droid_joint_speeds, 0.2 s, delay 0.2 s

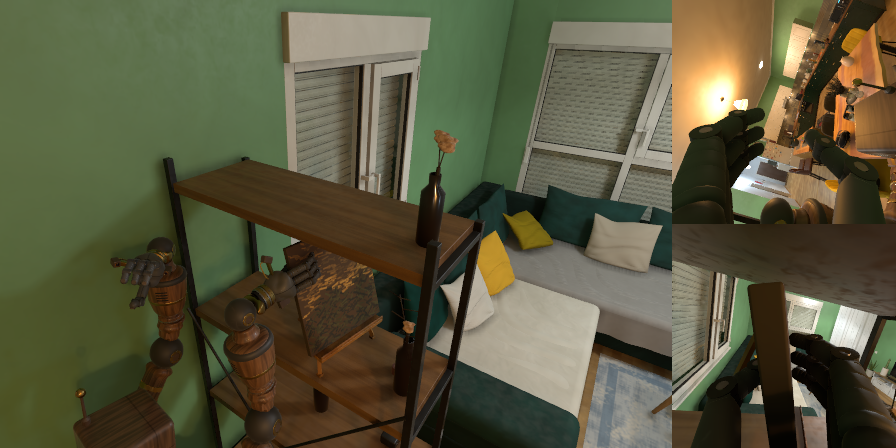R joints 125 -14 58 -19 -86 80, 569 -126 1622, 98 -11 17, -16 -94 29, 13, tips 0 -16 145, 23 14 147, 0 14 147, -23 15 147. L joints 131 3 45 139 -89 11, 209 109 1635, -72 -69 9, -21 9 -97, 46, tips 0 33 145, 23 -30 147, 0 -30 147, -23 -30 147. Torso joints 505. Camera -151 -726 2211, 73 52 -45, 59 -81 1

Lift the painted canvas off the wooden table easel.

[0.11, 0.01, -0.17, 0.02, 0.06, 0.03, 1.00, 0.000, 0.088, -0.060, 0.000, -0.051, -0.023, 0.000, -0.052, -0.026, 0.000, -0.048, -0.021, 0.00, 0.00, 0.00, 0.00, 0.00, 0.00, 0.63, 0.000, 0.000, 0.000, 0.000, 0.000, 0.000, 0.000, 0.000, 0.000, 0.000, 0.000, 0.000, 0.000]
